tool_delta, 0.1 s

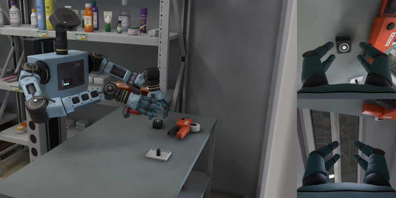R 46 442 1323, 94 34 -6, 7 0 100, 33, tips 18 -25 131, 19 25 131, -19 25 131, -19 -25 131. L 64 550 1545, 18 98 -13, 94 -21 -28, 59, tips 19 38 131, 19 -38 131, -19 -38 131, -19 37 131. Base. Camera 1436, 1 29 96, 100 -2 0

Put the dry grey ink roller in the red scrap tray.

R500500500500500500501t500499500i500500500m500500500r500500500 L498504481500500500499t500500500i500500500m500499500r500501500 B500500500
